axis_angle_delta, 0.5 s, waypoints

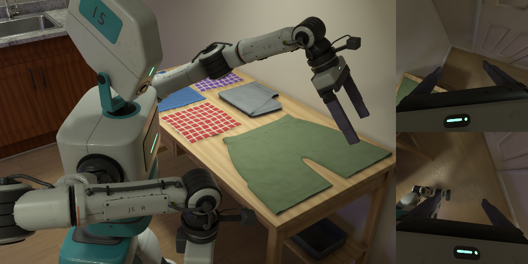R 316 -399 1073, 0 0 -100, 0 -100 0, 128. L 672 -31 1254, 53 -23 -82, -40 -92 0, 128. Base. Camera 372 -918 1771, -9 85 -53, 100 9 -2

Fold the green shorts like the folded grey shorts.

right position: 0.0 0.0 0.0; rotation: 0.21 -0.97 -0.10 0.2
left position: -0.1 0.1 0.0
base: 1.8 0.3 17.5
